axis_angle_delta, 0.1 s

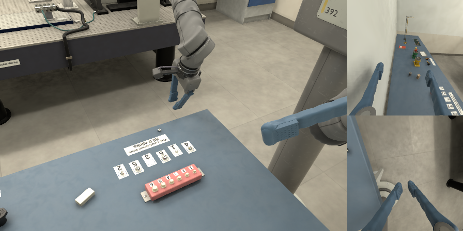R 467 -235 4, 0 -30 -96, 0 -96 30, 17. L 646 303 345, 90 -11 -41, -14 -99 -5, 124. Camera 865 368 558, -42 -64 -65, -86 50 6

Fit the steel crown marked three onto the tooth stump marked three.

right position: 3.4 2.1 2.3; rotation: 0.79 -0.02 0.61 5.7
left position: 0.0 0.0 0.0
